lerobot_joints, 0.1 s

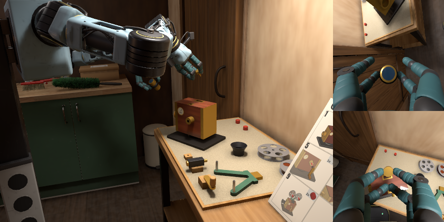R joints 56 62 -58 127 44 -80 150, 522 -218 271, 64 0 -76, 0 -100 0, 17, tips 19 -17 131, 19 16 131, -19 6 127, -19 -6 127. L joints 32 47 -41 109 63 -61 9, 528 124 181, 41 -51 -75, -71 34 -62, 57, tips 19 37 131, 19 -37 131, -19 -26 132, -19 26 132. Torso joints 826. Base. Camera -81 -1028 456, 48 82 -31, 85 -52 -5
{"right_j1.pos": 56.2, "right_j2.pos": 61.5, "right_j3.pos": -58.3, "right_j4.pos": 127.4, "right_j5.pos": 43.5, "right_j6.pos": -79.7, "right_j7.pos": 150.5, "right_grip.pos": 15, "right_thumb_x.pos": 18.6, "right_thumb_y.pos": -16.5, "right_thumb_z.pos": 130.8, "right_index_x.pos": 18.6, "right_index_y.pos": 16.2, "right_index_z.pos": 130.8, "right_middle_x.pos": -18.6, "right_middle_y.pos": 6.1, "right_middle_z.pos": 127.3, "right_ring_x.pos": -18.6, "right_ring_y.pos": -6.2, "right_ring_z.pos": 127.3, "left_j1.pos": 32.2, "left_j2.pos": 46.6, "left_j3.pos": -40.5, "left_j4.pos": 108.9, "left_j5.pos": 63.1, "left_j6.pos": -60.6, "left_j7.pos": 9.2, "left_grip.pos": 51, "left_thumb_x.pos": 18.6, "left_thumb_y.pos": 36.8, "left_thumb_z.pos": 130.7, "left_index_x.pos": 18.6, "left_index_y.pos": -36.8, "left_index_z.pos": 131.0, "left_middle_x.pos": -18.6, "left_middle_y.pos": -26.3, "left_middle_z.pos": 132.2, "left_ring_x.pos": -18.6, "left_ring_y.pos": 26.3, "left_ring_z.pos": 132.3, "t1.pos": 826.0, "forward.pos": 0.0, "left.pos": 0.0, "turn_left.pos": 0.0}

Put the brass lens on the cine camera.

{"right_j1.pos": 56.2, "right_j2.pos": 61.6, "right_j3.pos": -58.3, "right_j4.pos": 127.5, "right_j5.pos": 43.5, "right_j6.pos": -79.6, "right_j7.pos": 150.5, "right_grip.pos": 1, "right_thumb_x.pos": 18.6, "right_thumb_y.pos": -6.6, "right_thumb_z.pos": 127.4, "right_index_x.pos": 18.6, "right_index_y.pos": -1.3, "right_index_z.pos": 123.8, "right_middle_x.pos": -18.6, "right_middle_y.pos": 0.2, "right_middle_z.pos": 124.4, "right_ring_x.pos": -18.6, "right_ring_y.pos": -0.2, "right_ring_z.pos": 124.4, "left_j1.pos": 33.5, "left_j2.pos": 44.8, "left_j3.pos": -44.8, "left_j4.pos": 106.1, "left_j5.pos": 65.2, "left_j6.pos": -57.1, "left_j7.pos": -11.7, "left_grip.pos": 51, "left_thumb_x.pos": 18.6, "left_thumb_y.pos": 37.0, "left_thumb_z.pos": 130.7, "left_index_x.pos": 18.6, "left_index_y.pos": -37.1, "left_index_z.pos": 131.0, "left_middle_x.pos": -18.6, "left_middle_y.pos": -15.1, "left_middle_z.pos": 129.7, "left_ring_x.pos": -18.6, "left_ring_y.pos": 15.4, "left_ring_z.pos": 129.8, "t1.pos": 826.0, "forward.pos": 0.0, "left.pos": -0.2, "turn_left.pos": 0.0}
